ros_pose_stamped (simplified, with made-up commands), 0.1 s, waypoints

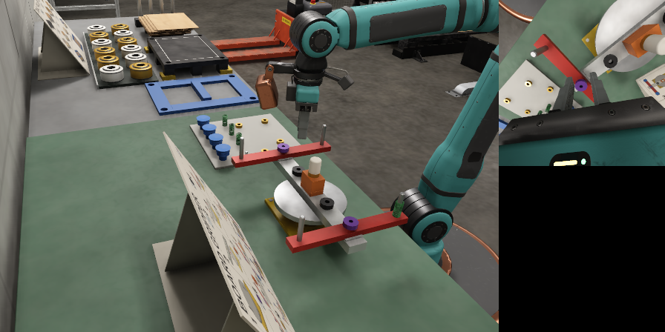R 466 -64 157, 0 1 -100, 46 89 1, 29. Base. Camera 942 716 632, -34 -77 -54, -92 38 4
pose: {position: {x: 0.4661, y: -0.0636, z: 0.1570}, orientation: {x: -0.238, y: -0.971, z: -0.007, w: 0.002}}
gripper: {position: 0.0289}
base: {forward: 0.0000, left: 0.0000, turn_left: 0.000}

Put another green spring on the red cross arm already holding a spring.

pose: {position: {x: 0.4744, y: -0.1153, z: 0.1422}, orientation: {x: -0.233, y: -0.972, z: -0.002, w: -0.001}}
